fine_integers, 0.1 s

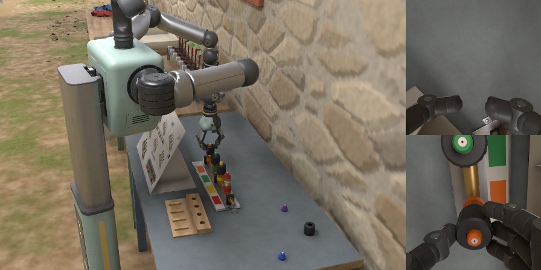R 423 91 116, 0 -2 -100, -98 22 -1, 31, tips 0 -24 145, 23 18 146, 0 24 147, -23 20 146. L 559 345 199, 1 0 -100, 63 -77 1, 20, tips 0 20 129, 23 -102 129, 0 -18 130, -23 -102 129. Base. Camera -346 -1374 1006, 40 80 -45, 89 -45 0
42307,9108,11609,19582,-24418,251,3053,0,-2402,14528,2303,1844,14606,0,2422,14728,-2303,2001,14614,55925,34531,19858,29526,10551,90,1987,0,1994,12896,2303,-10226,12910,0,-1764,13040,-2303,-10248,12921,0,0,0

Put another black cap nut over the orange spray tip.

42292,9038,11596,13435,-28313,298,1526,0,-1873,14409,2303,1865,14601,0,1693,14610,-2303,1990,14619,55956,34541,19839,29537,10557,89,2025,0,2004,12908,2303,-10255,12884,0,-1775,13032,-2303,-10241,12929,9,1,0
